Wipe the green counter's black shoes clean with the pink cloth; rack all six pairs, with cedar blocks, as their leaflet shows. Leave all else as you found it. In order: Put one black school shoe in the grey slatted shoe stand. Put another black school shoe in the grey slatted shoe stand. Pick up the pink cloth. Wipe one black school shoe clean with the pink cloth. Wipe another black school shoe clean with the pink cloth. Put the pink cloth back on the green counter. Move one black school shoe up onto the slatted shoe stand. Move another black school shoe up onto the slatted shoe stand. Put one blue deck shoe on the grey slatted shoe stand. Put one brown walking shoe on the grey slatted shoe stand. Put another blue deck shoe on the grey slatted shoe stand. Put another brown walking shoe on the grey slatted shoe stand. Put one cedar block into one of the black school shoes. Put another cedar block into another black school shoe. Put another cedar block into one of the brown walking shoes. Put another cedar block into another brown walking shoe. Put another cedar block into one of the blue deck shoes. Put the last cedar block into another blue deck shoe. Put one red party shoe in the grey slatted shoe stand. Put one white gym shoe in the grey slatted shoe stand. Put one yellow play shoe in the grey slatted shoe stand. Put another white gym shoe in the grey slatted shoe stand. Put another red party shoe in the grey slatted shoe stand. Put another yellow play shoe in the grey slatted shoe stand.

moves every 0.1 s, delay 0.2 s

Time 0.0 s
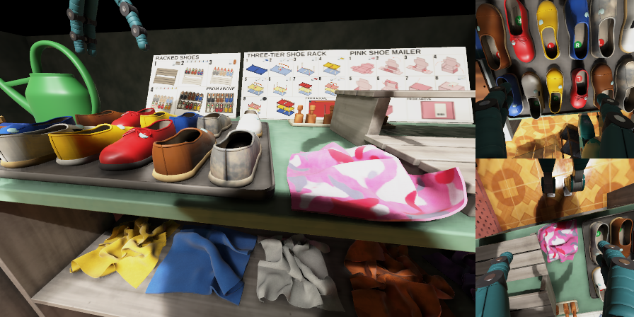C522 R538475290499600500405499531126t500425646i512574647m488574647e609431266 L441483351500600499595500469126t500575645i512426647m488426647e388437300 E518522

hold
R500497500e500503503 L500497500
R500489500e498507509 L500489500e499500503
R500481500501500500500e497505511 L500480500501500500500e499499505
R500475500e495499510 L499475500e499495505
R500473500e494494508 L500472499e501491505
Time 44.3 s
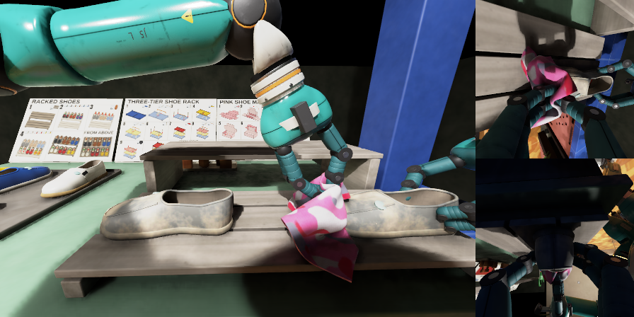C515 R573535311426567499502500400047t500468645i512533646m488532646e636457249 L536529309550587501587450503000t500507646i512495647m488496648e430485306 E500515

L531495501
L523495500
L512497500
hold
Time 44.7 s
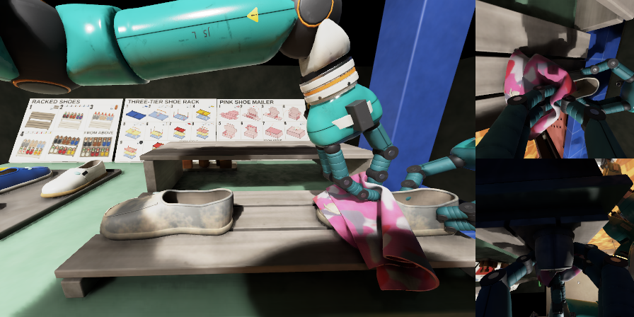C515 R573535311426567499502500400047t500468645i512533646m488532646e636457249 L550528310550587502587450503000t500507646i512495647m488496648e445484307 E500515

L501501500
hold
hold
hold
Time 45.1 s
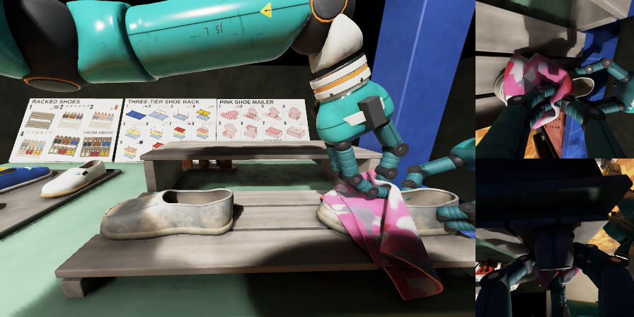C515 R573535311426567499502500400047t500468645i512533646m488532646e636457249 L552527310550587502587450503000t500507646i512495647m488496648e449483307 E500515

hold
hold
hold
hold
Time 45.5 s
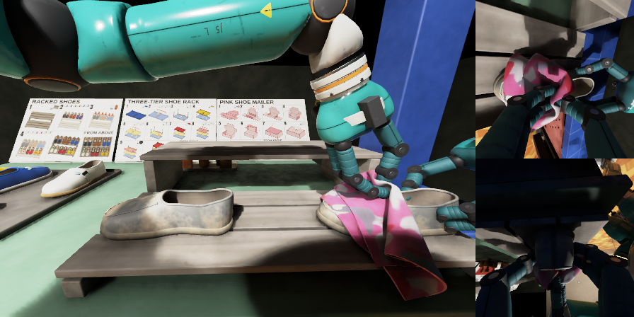C515 R573535311426567499502500400047t500468645i512533646m488532646e636457249 L552527310550587502587450503000t500507646i512495647m488496648e449483307 E500515

L484506499
L468510498
L460511498
L466508498
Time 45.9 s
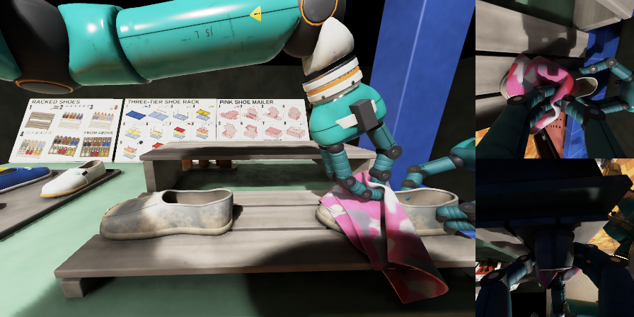C515 R573535311426567499502500400047t500468645i512533646m488532646e635457249 L548529309550587502587450503000t500507646i512495647m488496648e446484307 E500515

L494502500
L523496501
L538491501e537490503
L534492500
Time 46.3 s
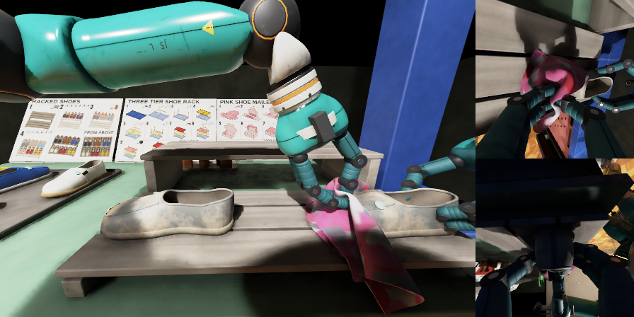C515 R573535311426567499502500400047t500468645i512533646m488532646e636457249 L540530309550586502586450503000t500507646i512495647m488496648e435487306 E500515

L506499502
L477506504
L462509503
L466508500
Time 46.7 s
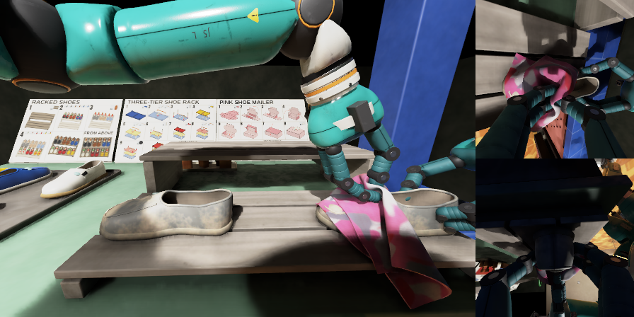C515 R573535311426567499502500400047t500468645i512533646m488532646e635457249 L547529310550587502587450503000t500507646i512495647m488496648e445484307 E500515

L494502500
L524495501
L538491500
L534493499
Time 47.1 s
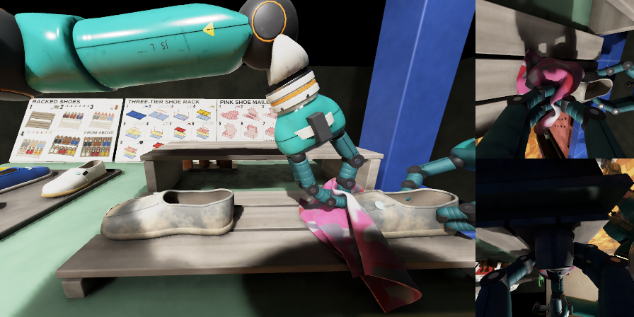C515 R573535311426567499502500400047t500468645i512533646m488532646e636457249 L540531310550586502586450503000t500507646i512495647m488496648e435486306 E500515

L506499498
L478506497
L463510498
L466508498
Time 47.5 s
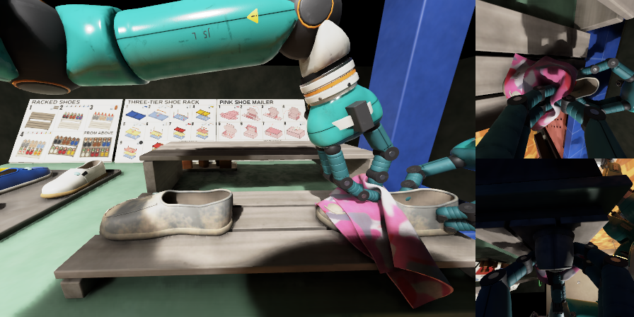C515 R573535311426567499502500400047t500468645i512533646m488532646e635457249 L547529309550587502587450503000t500507646i512495647m488496648e445484307 E500515

L494502499
L523495501
L538491501
L534493500
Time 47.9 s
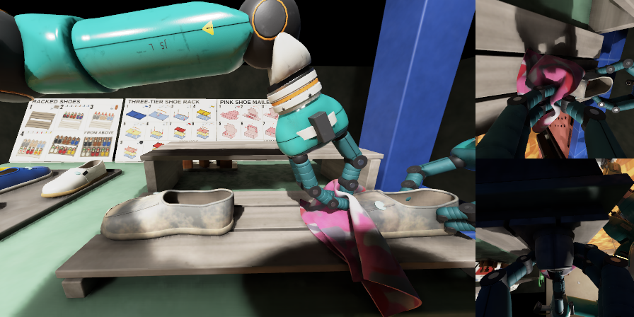C515 R573535311426567499502500400047t500468645i512533646m488532646e636457249 L540531309550586502586450503000t500507646i512495647m488496648e435487306 E500515

L506499502
L477506504
L463509503e462504499
L467508500e466502498
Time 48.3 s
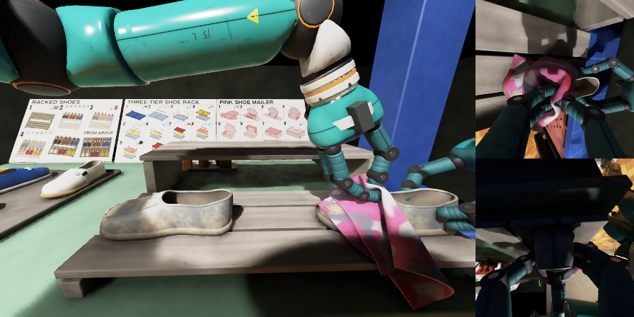C515 R573535311426567499502500400047t500468645i512533646m488532646e635457249 L547529310550587502587450503000t500507646i512495647m488496648e445485307 E500515

L494502499
L523495501
L538491501
L534493500
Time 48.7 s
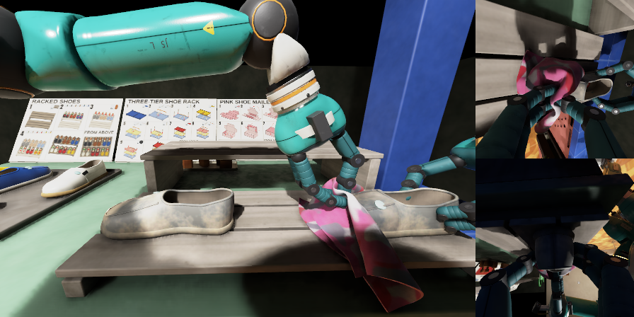C515 R573535311426567499502500400047t500468645i512533646m488532646e636457249 L540530310550587502586450503000t500507646i512495647m488496648e435486307 E500515

L506499498
L478506496
L463510497
L466508498
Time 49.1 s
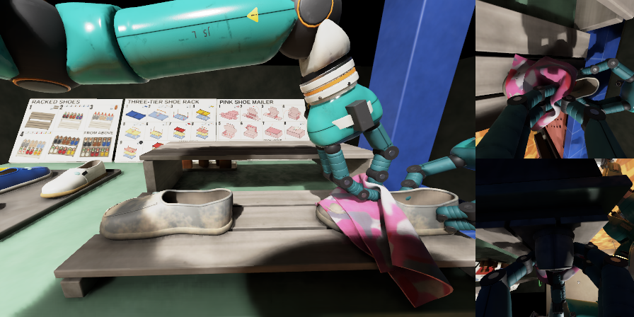C515 R573535311426567499502500400047t500468645i512533646m488532646e635457249 L547529310550587502587450503000t500507646i512495647m488497648e445484307 E500515

L494502500
L523495501
L538491501
L534493500
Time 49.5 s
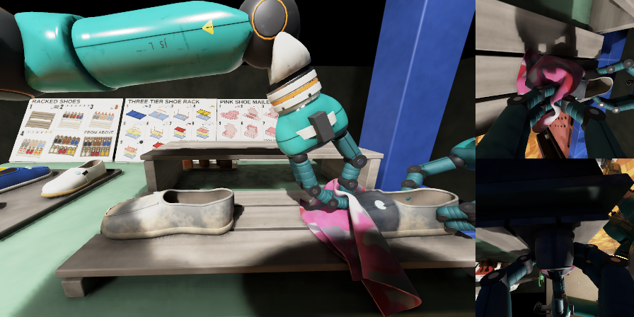C515 R573535311426567499502500400047t500468645i512533646m488532646e636457249 L540530309550586502586450503000t500507646i512495647m488496648e435486307 E500515

L506499502
L477506504
L463509503
L467508500
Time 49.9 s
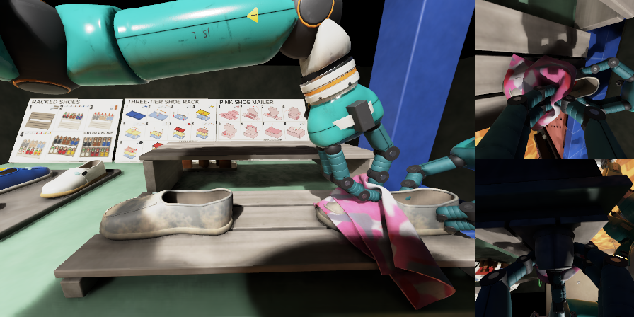C515 R573535311426567499502500400047t500468645i512533646m488532646e635457249 L547529310550587502587450503000t500507646i512495647m488497648e445484307 E500515

L494502500
L523496500
L538491500
L538492499
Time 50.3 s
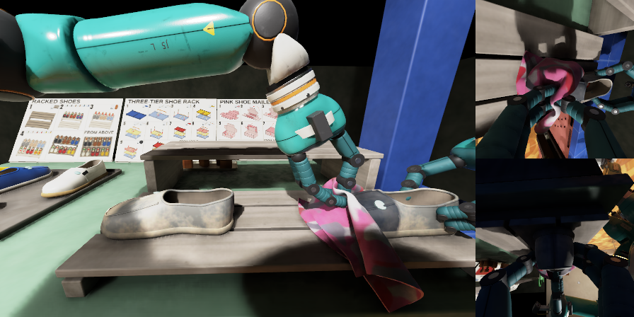C515 R573535311426567499502500400047t500468645i512533646m488532646e636457249 L540530310550586502586450503000t500507646i512495647m488496648e435486307 E500515

L533494496
L529498493
L527502493500500498500
L526504494500500497500
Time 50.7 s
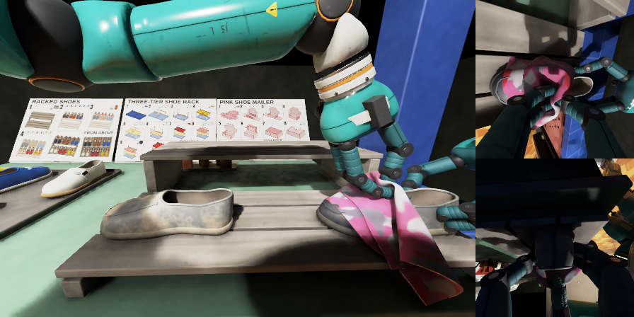C515 R574535311426567499501500400047t500468645i512533646m488532646e636457249 L555527309550587502587450503000t500507646i512495647m488496648e450484307 E500515

L526503498500500494500
L527503500501500491500
L527500502501499490500
L525498501501500491500
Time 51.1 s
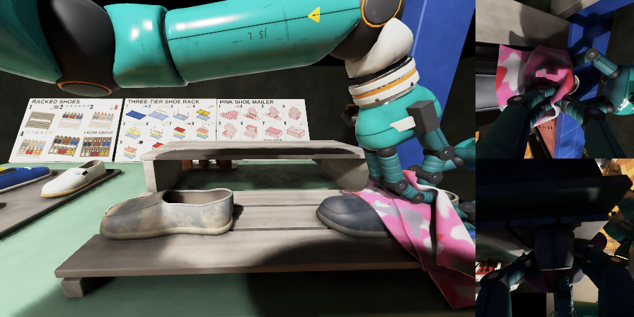C515 R573535311426567499502500400047t500468645i512533646m488532646e636457249 L566528307555584501584445503000t500507646i512495647m488497648e459485305 E500515

L516498500500500495500
hold
hold
hold
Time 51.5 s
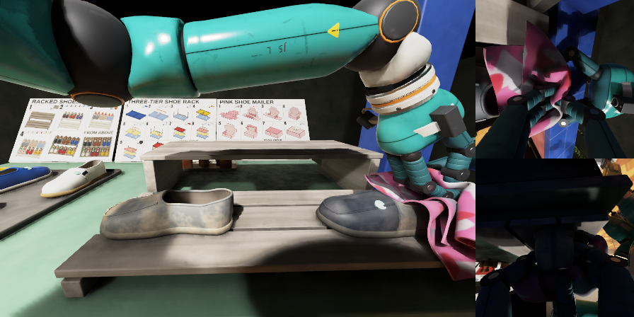C515 R573535311426567499502500400047t500468645i512533646m488532646e636457249 L575527307563578502578437503000t500507646i512495647m488497648e464488303 E500515

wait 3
L490503500500500503500
L479504499500500506500
L473502499500500509500
L475499499500500509500
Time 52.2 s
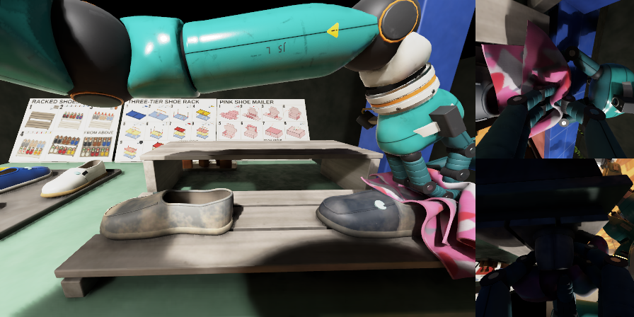C515 R573535311426567499502500400047t500468645i512533646m488532646e636457249 L573527307562579502579438503000t500507646i512495647m488497647e463488303 E500515

L495500500500500502500
L518501501500500494500
L530500502500500491500
L527498501500500493500
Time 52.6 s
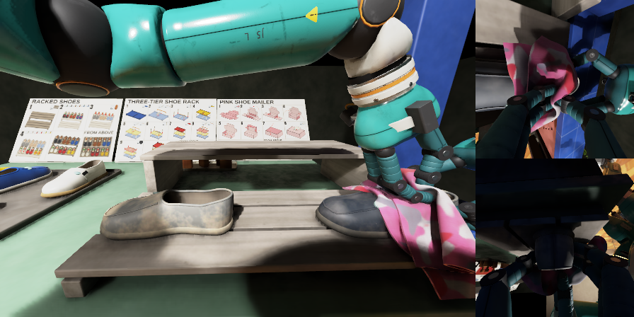C515 R573535311426567499502500400047t500468645i512533646m488532646e636457249 L565528307554584502584446503000t500507646i512495647m488497647e459485305 E500515

L506500500500500498500
L483503499500500504500e489494504
L471502499500500509500
L473499499500500509500
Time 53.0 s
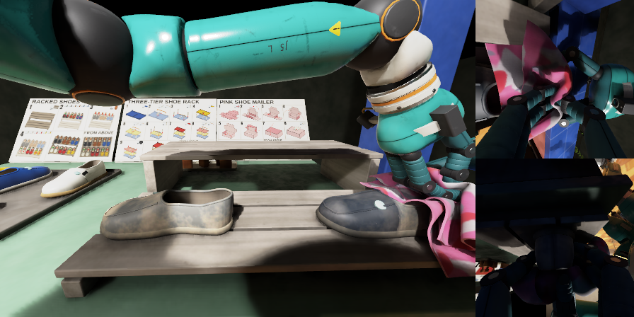C515 R573535311426567499502500400047t500468645i512533646m488532646e636457249 L574527307561579502579439503000t500507646i512495647m488497647e463488303 E500515

L495500500500500502500
L518502501500500494500
L530500501500500491500
L527498501500500493500
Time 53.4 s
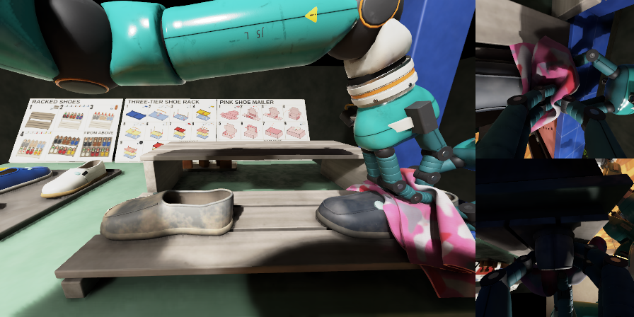C515 R573535311426567499502500400047t500468645i512533646m488532646e636457249 L565528307554584502584446503000t500507646i512495647m488497647e459485305 E500515

L506500500500500498500
L483503499500500504500
L471502498500500509500
L473499499500500509500
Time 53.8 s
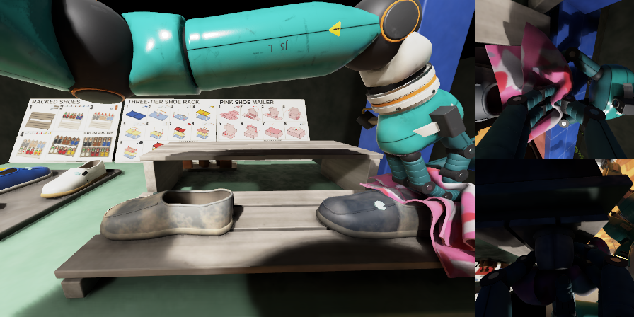C515 R573535311426567499502500400047t500468645i512533646m488532646e636457249 L574528307561579502579439503000t500507646i512495647m488497647e463487303 E500515

L495500500500500502500
L518502501500500494500
L529500501500500491500
L527498501500500493500
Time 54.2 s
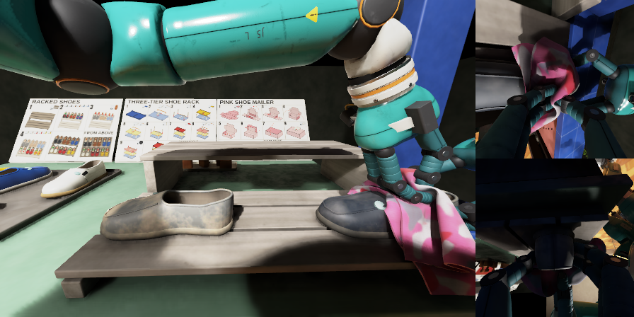C515 R573535311426567499502500400047t500468645i512533646m488532646e636457249 L565528307554584502584446503000t500507646i512495647m488497647e459485305 E500515

L506500500500500498500
L483503499500500504500
L471502499500500509500
L473499499500500509500
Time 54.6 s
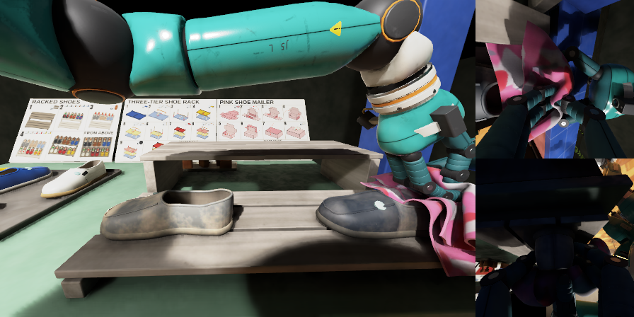C515 R573535311426567499502500400047t500468645i512533646m488532646e636457249 L574528307561579502579439503000t500507646i512495647m488497647e463487303 E500515

L495500500500500502500
L518502501500500494500
L529500501500500491500
L526498501500500493500
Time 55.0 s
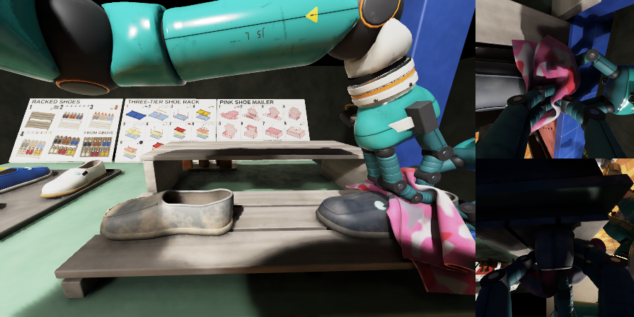C515 R573535311426567499502500400047t500468645i512533646m488532646e636457249 L565528307554584502584446503000t500507646i512495647m488497647e459485305 E500515

L506500500500500498500
L483503499500500504500
L471502499500500509500
L473499499500500509500
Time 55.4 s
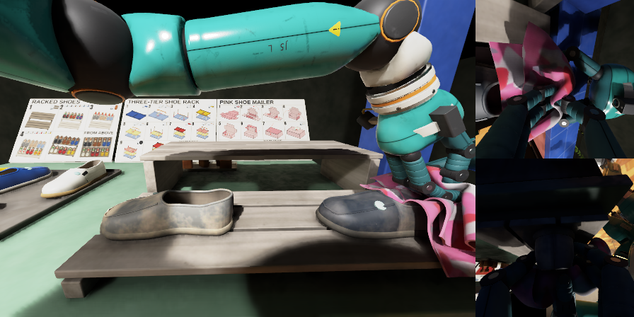C515 R573535311426567499502500400047t500468645i512533646m488532646e636457249 L574528307561579502579439503000t500507646i512495647m488497647e463487303 E500515

L495500500500500502500
L518502501500500494500
L527500501500500491500
L525498501501500492500
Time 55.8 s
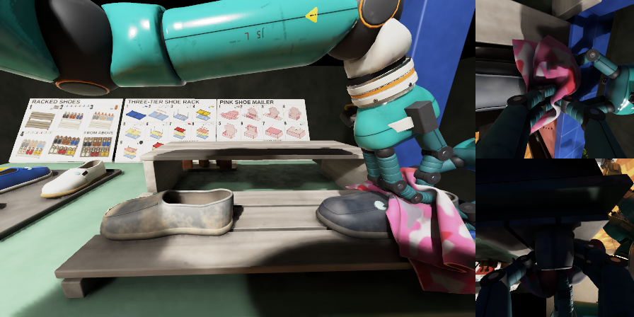C515 R573535311426567499502500400047t500468645i512533646m488532646e636457249 L565528307554584502584446503000t500507646i512495647m488497647e459485305 E500515

L515498501
L505500500500500498500
hold
hold
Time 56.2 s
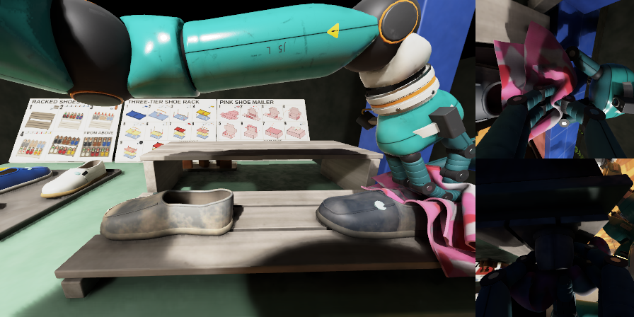C515 R573535311426567499502500400047t500468645i512533646m488532646e636457249 L575527307562578502578438502000t500507646i512495647m488497647e464488303 E500515

L501501500
hold
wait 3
L490503500500500503500
L479504499500500507500
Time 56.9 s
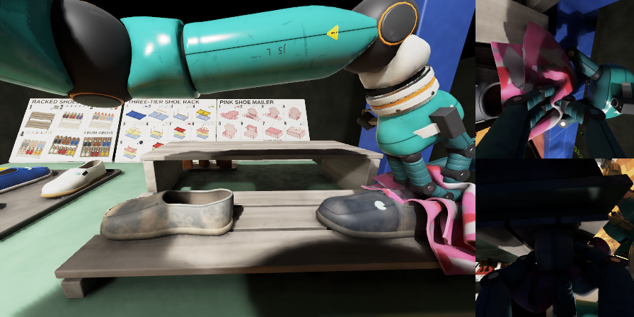C515 R573535311426567499502500400047t500468645i512533646m488532646e636457249 L575527307563578502578437503000t500507646i512495647m488497647e464488303 E500515

L473502499500500510500
L475500499500500509500
L495501500500500502500
L518502501500500494500
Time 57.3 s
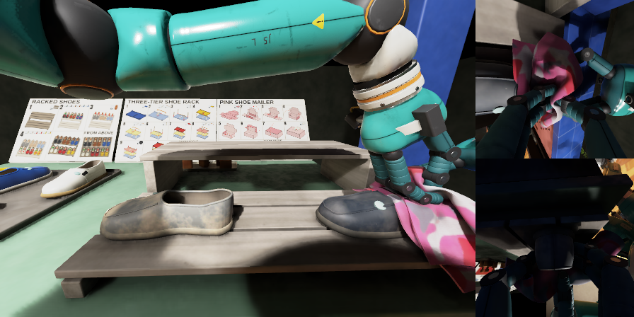C515 R573535311426567499502500400047t500468645i512533646m488532646e636457249 L566528307555584502584445502000t500507646i512495647m488497647e460486305 E500515

L529500501500500491500
L527498501500500493500
L507500500500500498500
L484503499500500504500
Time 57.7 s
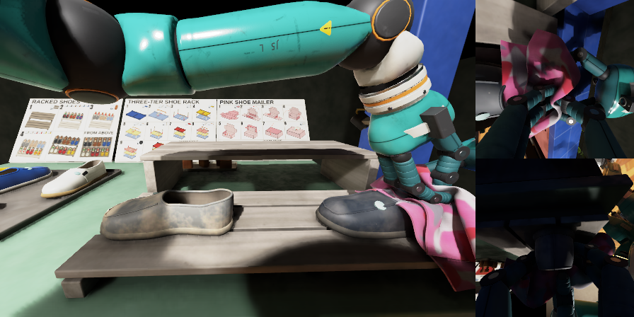C515 R573535311426567499502500400047t500468645i512533646m488532646e636457249 L573528307560580502580440503000t500507646i512495647m488497647e462487304 E500515

L472503499500500508500
L474500499500500509500
L495500500500500502500
L518502501500500494500
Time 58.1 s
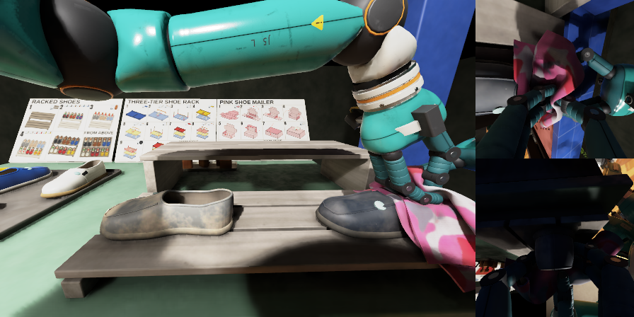C515 R573535311426567499502500400047t500468645i512533646m488532646e636457249 L566528307555583502583445502000t500507646i512495647m488497647e460486305 E500515

L527501501500500491500
L525499501500500492500
L516498500500500495500
L507500500
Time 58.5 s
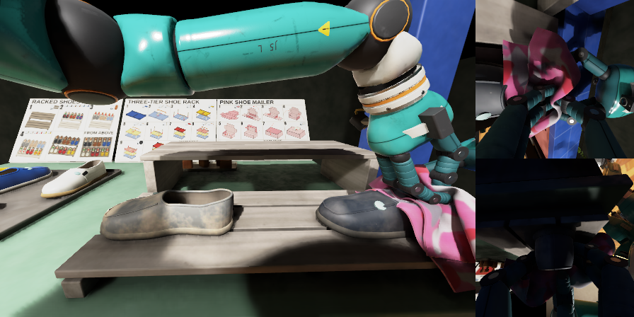C515 R573535311426567499502500400047t500468645i512533646m488532646e636457249 L572528307560580502580440503000t500507646i512495647m488497647e462487304 E500515

hold
L502501500
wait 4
L491503510500500503500
L480504518500500506500
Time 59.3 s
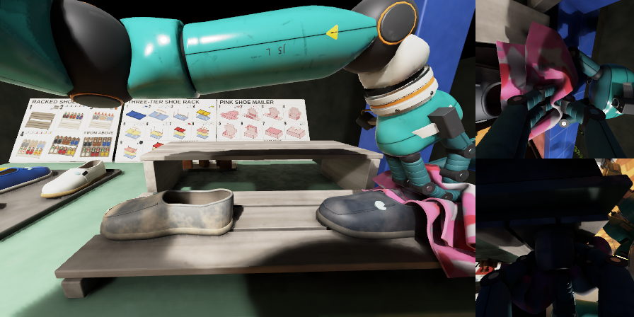C515 R573535311426567499502500400047t500468645i512533646m488532646e636457249 L575528307563578502578437503000t500507646i512495647m488497647e464488303 E500515

L473502514500500509500
L475499504500500509500
L494501501500500502500
L518502501500500494500
